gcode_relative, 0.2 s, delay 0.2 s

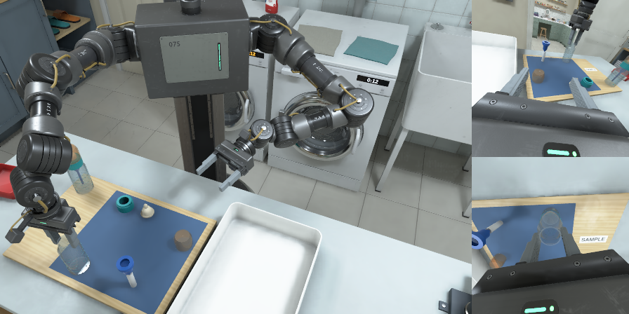R 669 -369 136, -1 1 -100, -36 -93 0, 40. L 525 7 148, 62 -77 -17, -78 -63 0, 82. Base. Camera 1243 -16 920, -71 9 -69, 14 99 -1

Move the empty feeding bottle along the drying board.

T1 G91 G1 X-5.8 Y8.7 Z24.5 A0.0 B0.0 C0.0 S37.7
